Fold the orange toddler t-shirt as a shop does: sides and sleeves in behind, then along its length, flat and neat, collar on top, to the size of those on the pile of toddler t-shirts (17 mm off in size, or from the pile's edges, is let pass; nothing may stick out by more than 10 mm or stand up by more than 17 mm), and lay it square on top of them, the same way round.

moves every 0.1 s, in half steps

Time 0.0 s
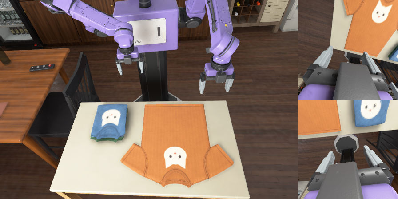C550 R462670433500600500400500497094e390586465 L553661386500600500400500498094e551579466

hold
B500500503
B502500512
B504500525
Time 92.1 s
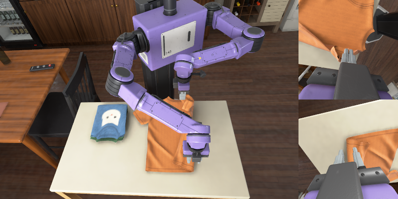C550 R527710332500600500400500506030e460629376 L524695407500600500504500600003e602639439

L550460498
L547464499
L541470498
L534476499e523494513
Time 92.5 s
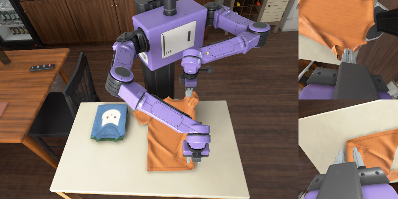C550 R527710332500600500400500506030e460629376 L532690407500600500504500600003e607636442

L522484500e515496510
hold
hold
hold
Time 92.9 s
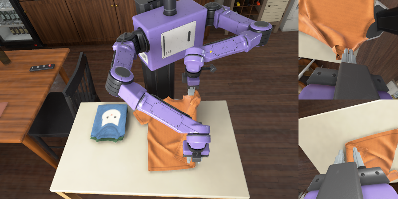C550 R527710332500600500400500506030e460629376 L534688407500600500504500600003e609635443

hold
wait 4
R495500506500504500504 L500500500
R488500516500508500500
R478502527500516500500
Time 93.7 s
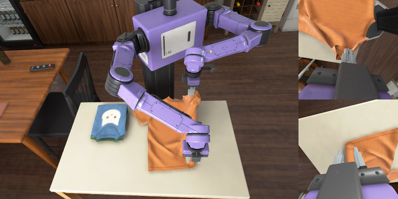C550 R527710333500600500400500507034e459629376 L534688407500600500504500600003e609635443

R470502534500520500500
R462506542500528500500
R458508544500532500500
R455512547502536501500e449492509
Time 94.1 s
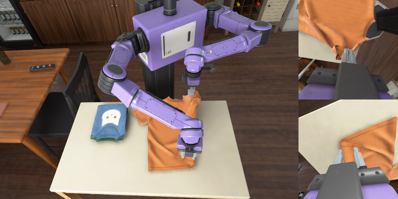C550 R522710338500600500402500520034e453626377 L534688407500600500504500600003e609635443

R456514545502536501500
R458520542502536501500
R462522537500536500500
R467524531500532500500
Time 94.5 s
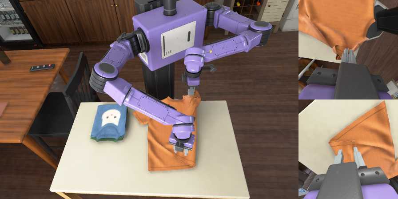C550 R515713345500600500408500538034e446625379 L534688407500600500504500600003e609635443

R474520525500526500500
R483514516500518500500
R491508509
hold
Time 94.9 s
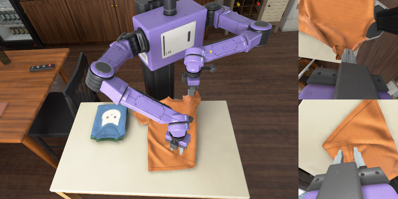C550 R512716348500600500413500549034e443625380 L534688407500600500504500600003e609635443

hold
hold
R500506500
R500514500
R500524500
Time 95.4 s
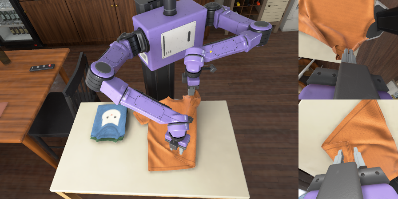C550 R512717348500600500413500550034e443625379 L534688407500600500504500600003e609635443

R501532498
R501536498
R500538500
R500534500e507518495
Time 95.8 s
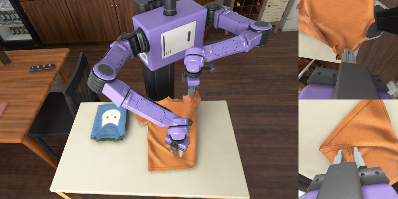C550 R512722348500600500413500549034e445627379 L534688407500600500504500600003e609635443

R500528500e504518495
R500518500500500500500
hold
hold
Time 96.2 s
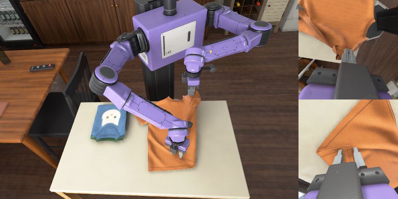C550 R512725348500600500413500549034e445629378 L534688407500600500504500600003e609635443

hold
hold
R500500500500500500490
R500500500500500500490
R500500500500500500490
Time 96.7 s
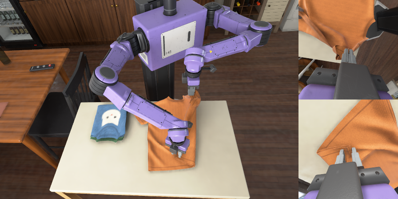C550 R512725348500600500413500549024e445629378 L534688407500600500504500600003e609635443

R500500500500500500490
R500498500500500500492
R500498500500500500493
hold
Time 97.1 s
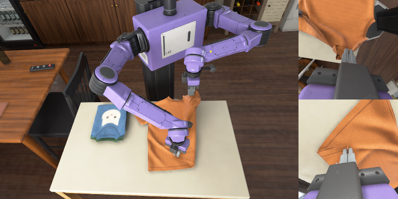C550 R512725347500600500413500549005e445629378 L534688407500600500504500600003e609635443

R500500500500500500495
hold
hold
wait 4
R502496501
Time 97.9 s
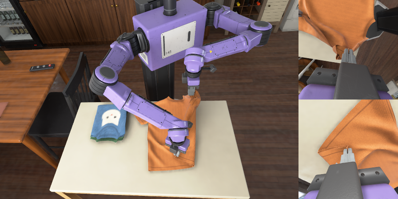C550 R512725347500600500413500549002e445629378 L534688407500600500504500600003e609635443

R503492499
R504486495
R505480494
R509476491
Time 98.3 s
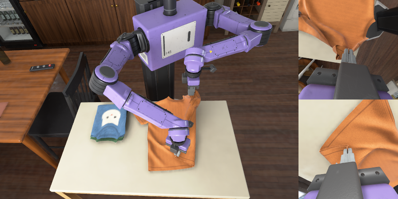C550 R512723347500600500413500549002e445628378 L534688407500600500504500600003e609635443

R510476489
R511478487
R511480486
R511482486
